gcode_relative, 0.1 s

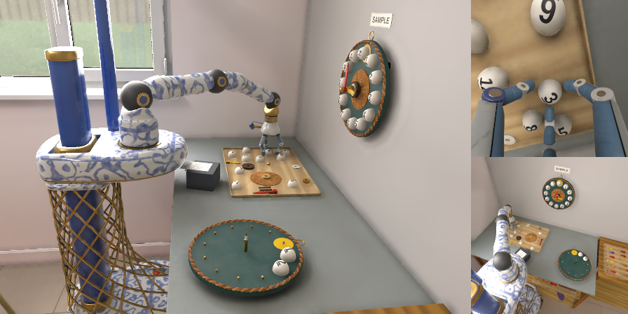R 620 318 25, 0 1 -100, 79 62 0, 53, tips 0 -35 146, 30 17 146, -30 18 147. Base. Camera 250 -1282 660, 12 92 -38, 99 -12 3

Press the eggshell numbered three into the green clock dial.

G91 G1 X-0.1 Y-0.2 Z-0.6 A0.0 B0.0 C0.0 S53.7
